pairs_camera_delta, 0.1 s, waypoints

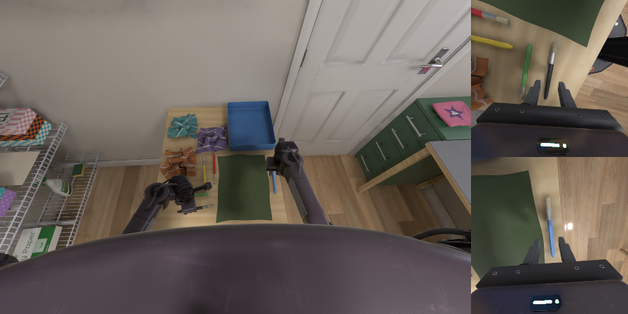R 187 76 883, 0 48 87, 100 0 0, 36. L -184 204 804, -1 49 87, 26 84 -47, 36. Base. Camera 1638, 0 -49 -87

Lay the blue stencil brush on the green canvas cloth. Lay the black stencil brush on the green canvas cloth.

R: position x=+2 y=+0 z=+2 rotation rx=-0.4 ry=-0.2 rz=-0.5 | L: position x=+0 y=+2 z=+4 rotation rx=+0.5 ry=+1.4 rz=+1.5 | base forward=+0 left=+0 turn_left=+0.0
